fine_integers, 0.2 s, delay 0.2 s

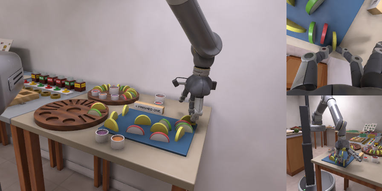R 221 -664 51, 10 -5 -99, 91 -41 11, 7, tips 0 -17 176, 30 124 158, 0 13 179, -30 124 158. Base. Camera -326 -196 333, 88 -38 -29, -38 -92 7
22097,-66376,5061,25623,16533,845,690,0,-1678,17594,3034,12370,15796,0,1342,17851,-3034,12370,15796,0,0,0

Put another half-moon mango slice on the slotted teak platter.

22229,-66182,8630,25625,16537,841,0,0,-1378,17494,3034,11959,16106,0,842,17651,-3034,11959,16107,0,0,1
